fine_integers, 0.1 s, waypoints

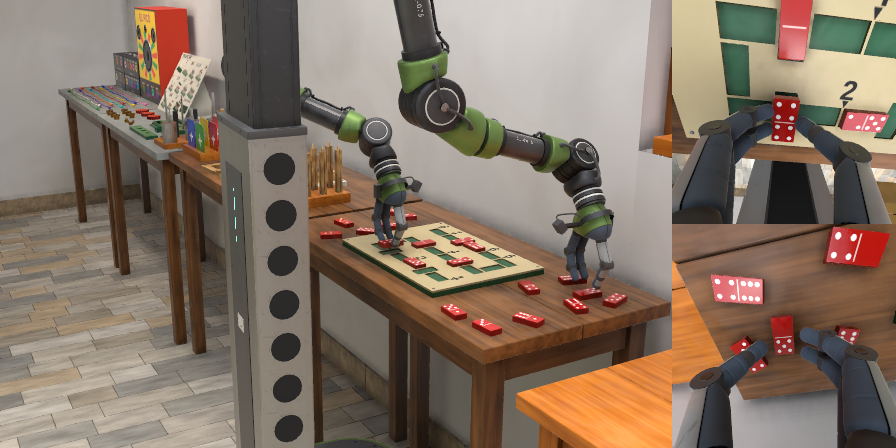R 466 -310 843, 0 1 -100, -1 100 1, 36, tips 0 -27 145, 12 26 147, -12 26 147. L 204 73 849, 0 0 -100, 11 -99 0, 22, tips 0 21 145, 12 -19 147, -12 -19 147. Base. Camera -585 -1649 1452, 34 90 -29, 93 -36 -2
46620,-31037,84337,160,-31393,-86,3570,0,-2699,14540,1151,2576,14674,-1152,2587,14689,20392,7295,84874,-31340,-1681,21,2245,0,2055,14518,1151,-1900,14685,-1152,-1899,14677,0,0,0

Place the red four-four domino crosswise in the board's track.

46650,-31065,84147,316,-31427,-45,3513,0,-2632,14535,1151,2520,14666,-1151,2552,14684,20328,7196,84722,-31360,-1902,48,825,0,1217,14212,1151,-1157,14478,-1152,-1157,14470,51,-29,5
